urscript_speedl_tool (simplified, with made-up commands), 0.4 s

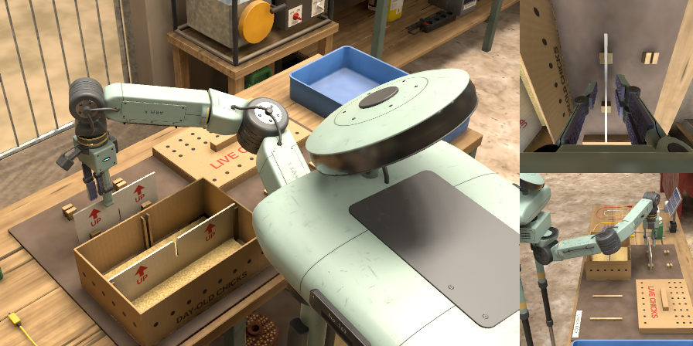R -338 996 1155, 0 100 -1, -68 0 73, 30. Base. Camera 1963, 1 63 78, 100 -1 0

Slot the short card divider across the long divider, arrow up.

speedl(in_tool([0.001, -0.001, 0.049, -0.02, -0.01, 0.00]), a=5)
rq_move(255)
set_base([0.000, 0.000, 0.000])
